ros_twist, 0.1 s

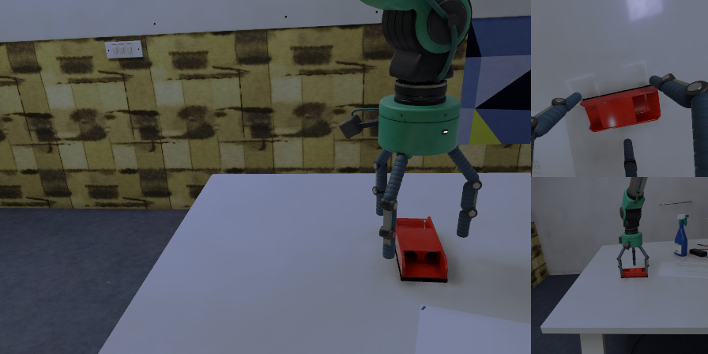R 839 -321 793, 0 0 -100, 28 96 0, 128. Camera 335 -662 1128, 55 75 -38, 79 -61 -6

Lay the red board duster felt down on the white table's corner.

twist: {linear: {x: 0.000, y: 0.000, z: 0.000}, angular: {x: 0.00, y: 0.00, z: 0.00}}
gripper: {position: 0.088}
